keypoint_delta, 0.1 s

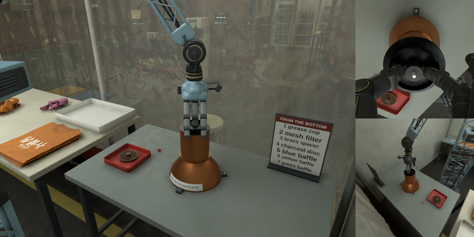R 55 432 899, 1 100 0, -5 0 -100, 30, tips 0 -28 175, 30 96 176, 0 25 177, -30 99 175. Camera 693, -1 42 91, 100 3 0

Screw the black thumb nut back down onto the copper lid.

R500499500480500502521500498t500501500i500500500m500500500r500500500
